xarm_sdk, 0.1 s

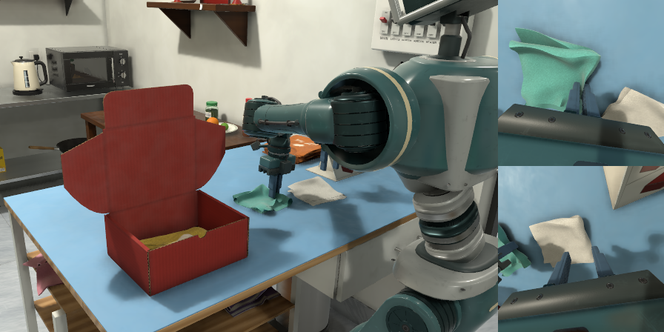R 470 -212 89, 1 4 -100, -16 -99 -4, 40. L 525 -28 20, 1 7 -100, 4 -100 -7, 7. Base. Camera -428 869 570, 72 -60 -33, -63 -78 3
right.set_servo_cartesian([469.5, -212.3, 88.9, -177.9, -0.2, -9.2])
right.set_gripper_position(311)
left.set_servo_cartesian([525.4, -28.1, 19.6, -176.2, -0.8, 2.0])
left.set_gripper_position(52)
base.move(0.0, 0.0, 0.0)

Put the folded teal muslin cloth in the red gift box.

right.set_servo_cartesian([469.9, -212.2, 88.7, -177.9, -0.2, -9.2])
left.set_servo_cartesian([525.1, -22.8, 33.7, -175.6, -0.9, 2.0])
left.set_gripper_position(0)
base.move(-0.1, 0.0, 0.0)
